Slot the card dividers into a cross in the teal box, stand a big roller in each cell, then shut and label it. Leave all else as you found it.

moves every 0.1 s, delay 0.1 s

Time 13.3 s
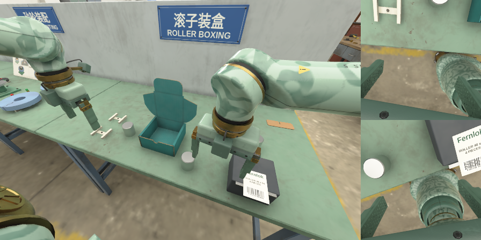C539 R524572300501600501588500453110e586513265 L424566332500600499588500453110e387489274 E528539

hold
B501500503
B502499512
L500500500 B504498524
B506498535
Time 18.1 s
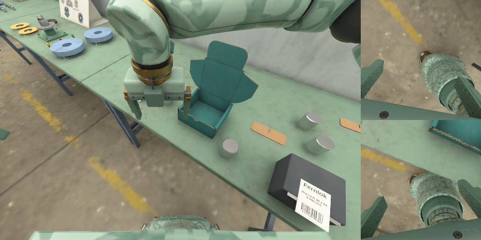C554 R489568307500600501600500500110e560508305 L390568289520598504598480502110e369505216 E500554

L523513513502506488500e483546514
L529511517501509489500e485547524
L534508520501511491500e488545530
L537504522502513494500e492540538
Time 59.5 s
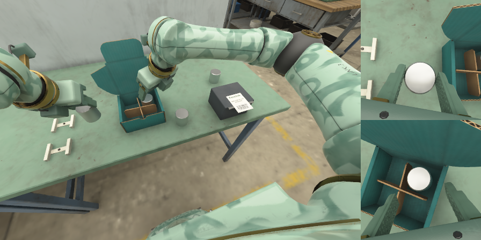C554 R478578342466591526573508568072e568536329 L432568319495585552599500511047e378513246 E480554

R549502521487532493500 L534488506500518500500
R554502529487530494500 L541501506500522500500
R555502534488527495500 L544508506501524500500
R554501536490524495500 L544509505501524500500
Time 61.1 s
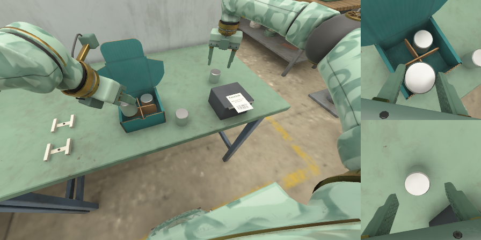C554 R541580387500600499596500472072e580530327 L459570324522585548591500459047e386518260 E480554

R500499499
R500500500500500500492 L499498500
R499506500 L497499507
R499513500500500500492 L494499516
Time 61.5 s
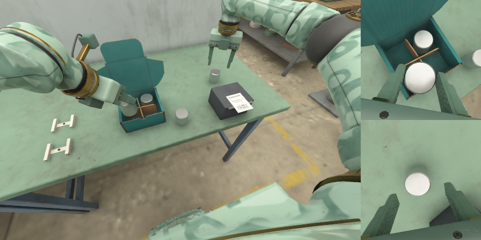C554 R541581387500600499596500472064e580530327 L458571325522585548591500459047e386519260 E480554

R499516501 L490500527e505505507
R499516501 L487503533e507505509
R499514500 L489510527
R500511499 L494517516
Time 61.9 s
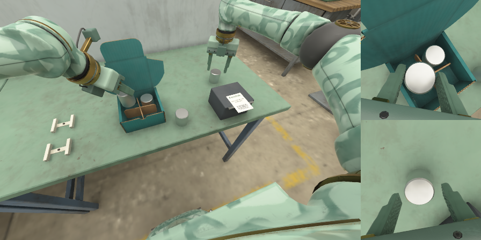C554 R541589388500600499596500472062e579534327 L454575339522585548591500459047e388522263 E480554

R501506498 L499522507
R501501499501500500460 L502524502
R500499499501500500460 L503521499
R501499499500500500460 L503517498
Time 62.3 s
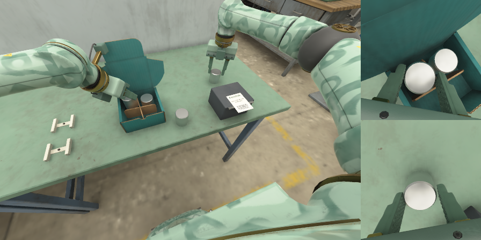C554 R541590388500600500596500472047e580535327 L454585340522585548591500459047e389529265 E480554

R501499499500500500490 L502513498
R501499499500500500490 L501509498
R501499499500500500490 L500503498
L501501498500500500510
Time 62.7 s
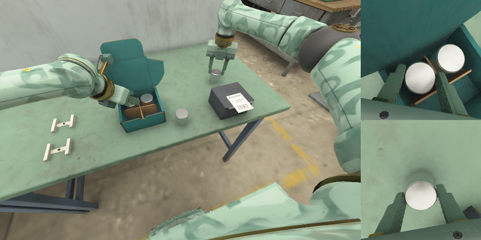C554 R541590388500600500596500472047e579535327 L454589340522584549591500459047e390532266 E480554

L501501498499500500505
hold
L500501499
hold
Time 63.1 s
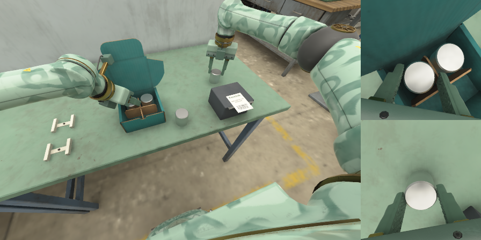C554 R541590388500600500596500472047e579535327 L455589340522585548591499459052e390532266 E480554

hold
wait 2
R500491499 L500491498
R499482498500499500500 L500482496
R492473493501496500500 L500472489501502501500
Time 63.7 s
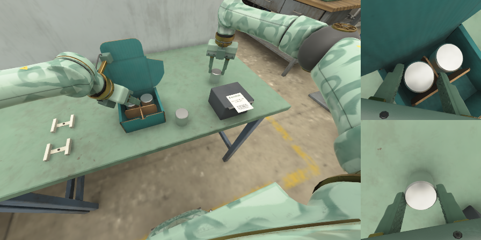C554 R541587387500600499596500473047e579533327 L455586339522585548591499459052e389529265 E480554

R484469485501491500500 L496468480501506501500
R473474476500485500500 L481470471501515501500
R465480469500480501500 L465475465501524502500
R460484465500477501500 L453478469501530503500
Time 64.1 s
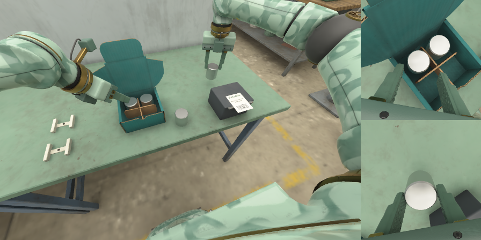C554 R530578378500600500600500493047e580529327 L447574329530585544581502441052e380525253 E480554

R459485464500476501500 L446477476501533504500
R459485464499477500500 L443479489500533503500
R459485463499476500500 L441480501500531503500
R459485464500476501500 L445482509501527502500
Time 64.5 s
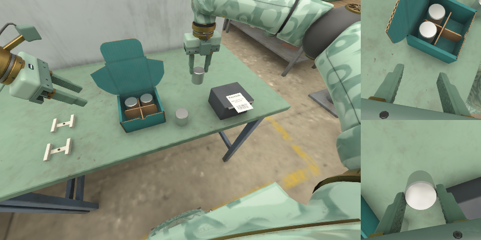C554 R513573363501600500596499528047e575526328 L423564324543586528545506411052e373527242 E480554

R459485463500476501500 L452485513501523502500
R459485462500476501500 L464489512501517502500
R460488463500477500500 L476493508501511502500
R459492462499476500500 L487497504500506501500
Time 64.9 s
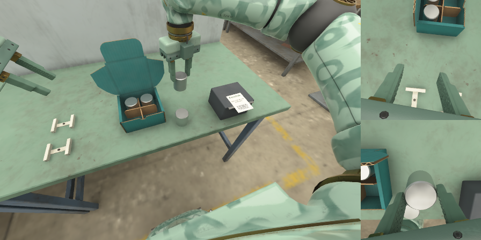C554 R496568347500600500580500560047e564523329 L407559329548586517519509402052e377526249 E480554

R460495463499477501500
R462500465500478501500
R466503468500479501500 L501499499
R475504475500485500500
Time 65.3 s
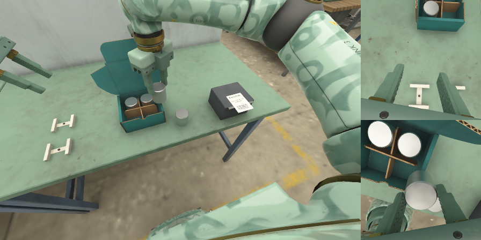C554 R479569333500600500555500584047e550524329 L406559329548587516518508402052e378526250 E480554

R483502484500490500500
R492500492
hold
hold
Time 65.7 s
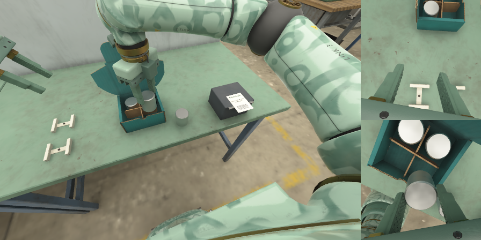C554 R475571328500600500547500588047e546525328 L406559329548587516518508402052e377526250 E480554

hold
R500497499
hold
R500500501
R501505505
R501512507500499500500
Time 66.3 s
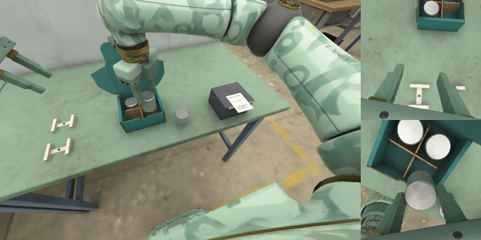C554 R475573330500600500547500588047e546527329 L406559329548587516518508402052e377526250 E480554

R500520505
R499524502e499523501
R497521501e497521500
R496517501e496515499
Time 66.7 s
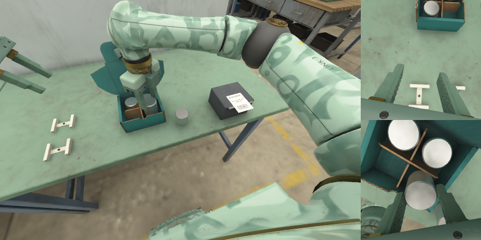C554 R474584332500600500547500588047e545535329 L406559329547587516518508402052e377526250 E480554

R497513500e497510499
R499510499e499508499
R500508499e500506500
R500505499e501504500
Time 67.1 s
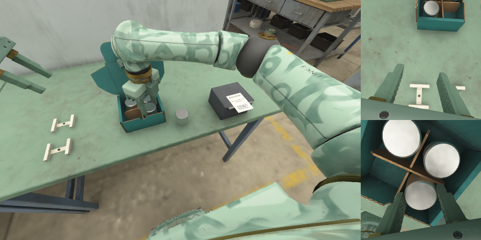C554 R473589332500600500547500588047e544540328 L406559329548587516518508402052e377526250 E480554

Re501501500
R501502499500500500510
R501502499499500500505
hold
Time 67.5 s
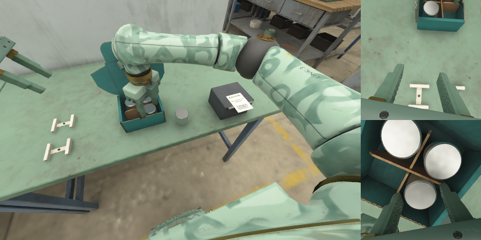C554 R473589332500600500547500588056e544540329 L406559329548587516518508402052e377526250 E480554

hold
hold
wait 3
R500493499
R501484499
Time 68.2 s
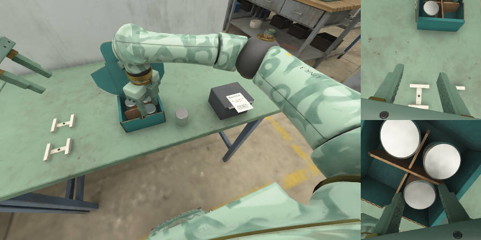C554 R473587332500600500547500588052e544539329 L406559329548587516518508402052e377526250 E480554

R504478498500499500500
R510476497500496500520
R525482494500490500500
R540490491500484500500
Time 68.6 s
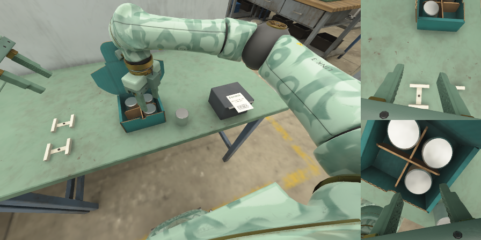C554 R478579331500600500540500592072e550533330 L406559329548586516518508402052e378526250 E480554

R549496489500481500500
R549500488499481500500
R539501490499485500500
R527501493499490500500
